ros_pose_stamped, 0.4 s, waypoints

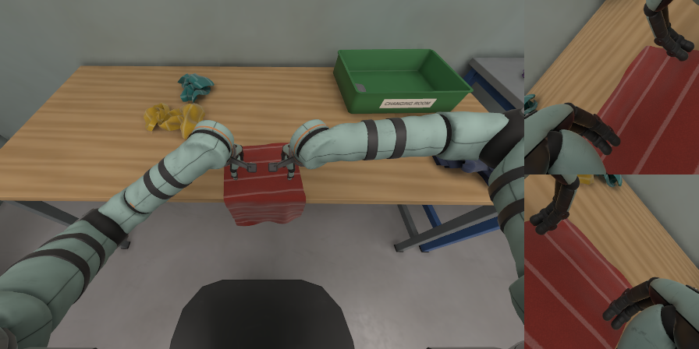R 466 -73 71, -13 1 -99, 98 12 -13, 36, tips 12 15 104, 18 64 106, 3 64 105. L 466 70 72, -12 -1 -99, -99 12 12, 36, tips 13 -15 105, 18 -64 106, 3 -64 105. Base. Head 0 48. Camera 147 0 534, 55 0 -84, 0 -100 0
right_pose: {position: {x: 0.4659, y: -0.0730, z: 0.0713}, orientation: {x: -0.662, y: -0.747, z: 0.040, w: 0.049}}
right_gripper: {position: 0.0359}
right_thumb: {thumb_x: 0.0123, thumb_y: 0.0150, thumb_z: 0.1041}
right_index: {index_x: 0.0179, index_y: 0.0635, index_z: 0.1055}
right_middle: {middle_x: 0.0033, middle_y: 0.0636, middle_z: 0.1051}
left_pose: {position: {x: 0.4663, y: 0.0700, z: 0.0716}, orientation: {x: 0.661, y: -0.748, z: -0.037, w: 0.046}}
left_gripper: {position: 0.0356}
left_thumb: {thumb_x: 0.0127, thumb_y: -0.0155, thumb_z: 0.1045}
left_index: {index_x: 0.0177, index_y: -0.0636, index_z: 0.1056}
left_middle: {middle_x: 0.0034, middle_y: -0.0638, middle_z: 0.1050}
base: {forward: 0.0000, left: 0.0000, turn_left: 0.000}
head: {pan: -0.001, tilt: 0.839}

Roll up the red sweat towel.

right_pose: {position: {x: 0.4625, y: -0.0731, z: 0.0709}, orientation: {x: -0.662, y: -0.748, z: 0.030, w: 0.037}}
right_gripper: {position: 0.0363}
right_thumb: {thumb_x: 0.0124, thumb_y: 0.0150, thumb_z: 0.1041}
right_middle: {middle_x: 0.0033, middle_y: 0.0638, middle_z: 0.1050}
left_pose: {position: {x: 0.4628, y: 0.0699, z: 0.0710}, orientation: {x: 0.661, y: -0.749, z: -0.027, w: 0.037}}
left_gripper: {position: 0.0360}
left_thumb: {thumb_x: 0.0128, thumb_y: -0.0153, thumb_z: 0.1045}
left_middle: {middle_x: 0.0034, middle_y: -0.0641, middle_z: 0.1049}
base: {forward: -0.0001, left: 0.0000, turn_left: 0.000}
head: {pan: -0.002, tilt: 0.839}
